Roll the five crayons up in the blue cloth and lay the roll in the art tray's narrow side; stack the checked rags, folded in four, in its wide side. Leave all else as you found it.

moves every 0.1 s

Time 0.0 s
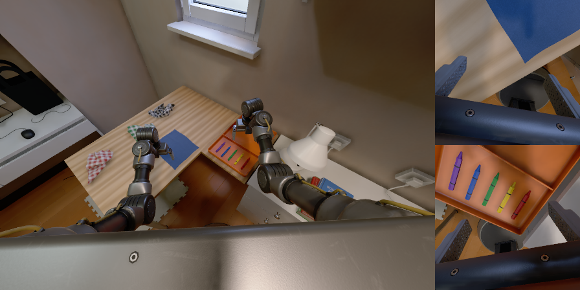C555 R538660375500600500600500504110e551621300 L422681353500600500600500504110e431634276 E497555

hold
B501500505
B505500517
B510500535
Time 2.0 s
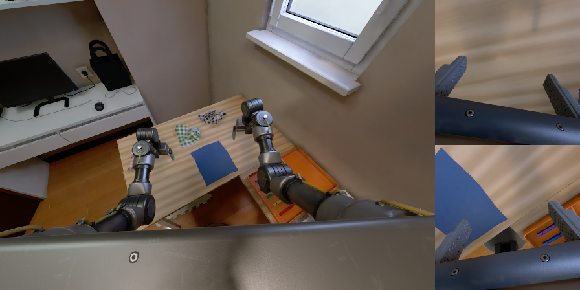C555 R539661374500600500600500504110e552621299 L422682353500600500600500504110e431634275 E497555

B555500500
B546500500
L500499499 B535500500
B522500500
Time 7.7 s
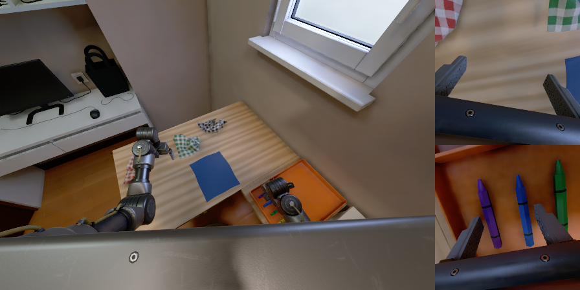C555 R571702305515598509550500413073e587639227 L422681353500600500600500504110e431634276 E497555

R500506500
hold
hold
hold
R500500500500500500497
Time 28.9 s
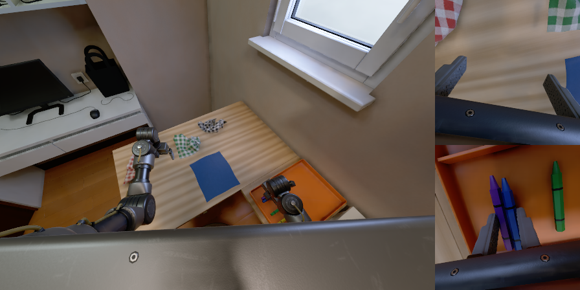C555 R571697306515598509550500413026e587639227 L422681353500600500600500504110e431634276 E497555

R497490504
R494493507
R490496512
R485498519
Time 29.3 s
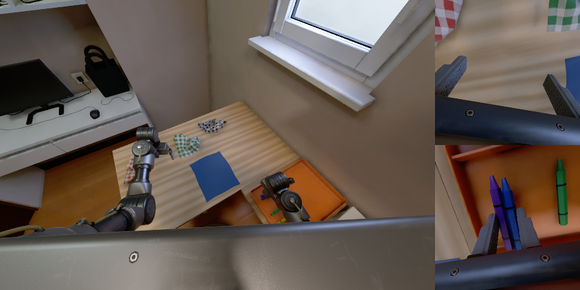C555 R568694309515598509550500413026e586640231 L422681353500600500600500504110e431634277 E497555

R479499524
R474499528
R471499529
R470498527
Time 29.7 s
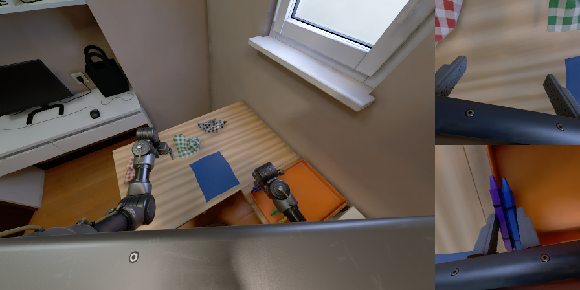C555 R560694318516598509550500413026e582641244 L422681353500600500600500504110e431634276 E497555

R471499524
R471499520
R469500517
R465501514
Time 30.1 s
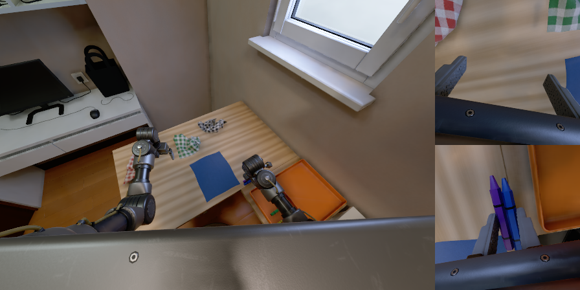C555 R546694329516598509550500413026e576641256 L422681353500600500600500504110e431634276 E497555

R462502511
R458502509
R457502507
R456502506
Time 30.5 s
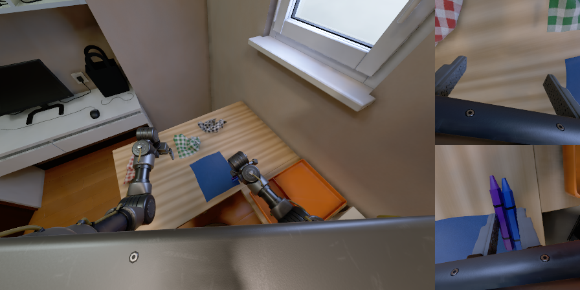C555 R530695333516598509550500413026e568640266 L422681353500600500600500504110e431634276 E497555

R458503505
R461503504
R465504502
R470504501
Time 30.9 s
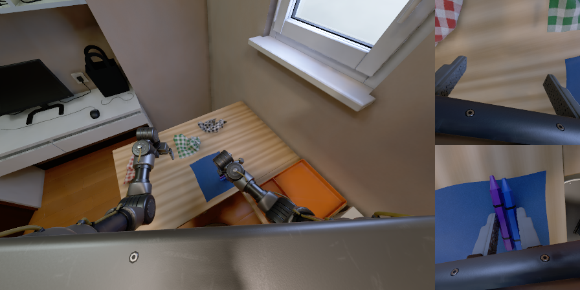C555 R514696334516598509550500413026e558637272 L422681353500600500600500504110e431634276 E497555

R476504500
R482506499
R486508499
R489510499
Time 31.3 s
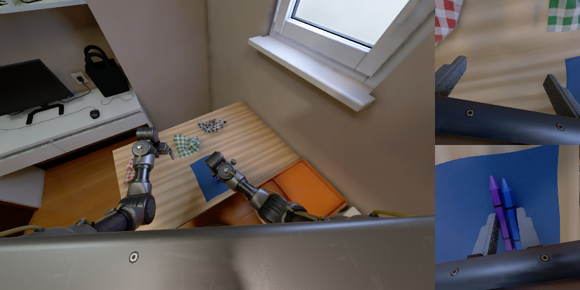C555 R506699334516598509550500413026e552636275 L422681353500600500600500504110e431634276 E497555

R490511500
R493510499
R495507499
R497504499
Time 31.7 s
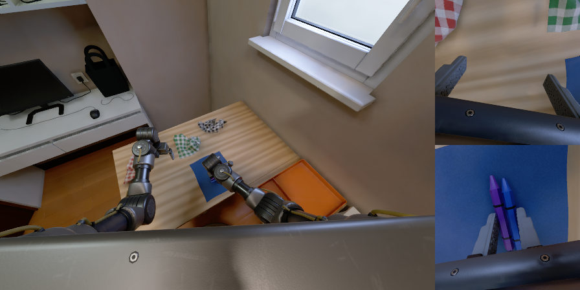C555 R503703334516598509550500413026e549635275 L422681353500600500600500504110e431634276 E497555

hold
R500500500
hold
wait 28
R500502500
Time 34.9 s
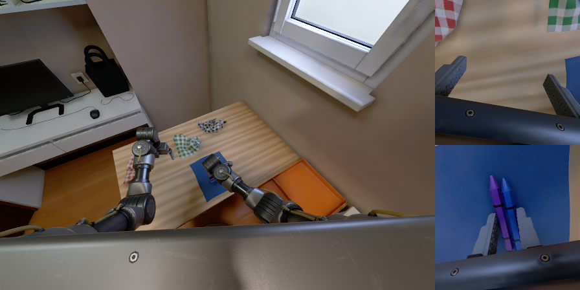C555 R502703334515598509550500413026e548635276 L422681353500600500600500504110e431634276 E497555

R500504500
R500506500
R500505500500500500510
R500503500
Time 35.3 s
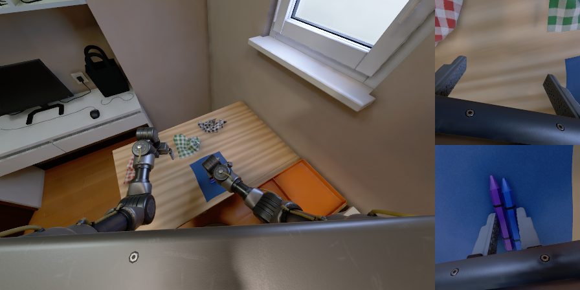C555 R502705334515598509550500413027e548635276 L422681353500600500600500504110e431634276 E497555

R500501500
hold
hold
hold
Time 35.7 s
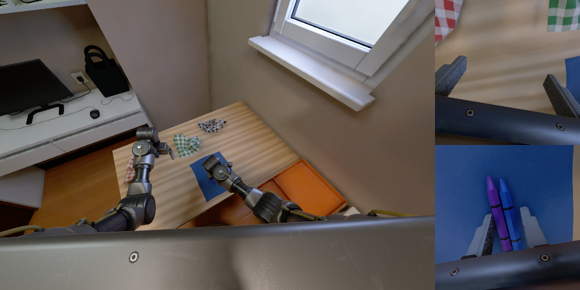C555 R502706334515598509550500413036e547635276 L422681353500600500600500504110e431634276 E497555

hold
R501495500
R502489500
R503485500
